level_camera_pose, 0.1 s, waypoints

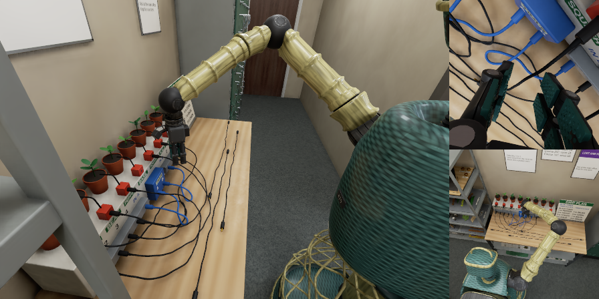R -168 478 658, 0 100 0, -38 0 93, 39. Base. Camera 652, 2 55 83, 100 -3 0
R458620415500600500462500593039 B500500500

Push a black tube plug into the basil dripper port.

R467625415500600500439501579043 B499500500
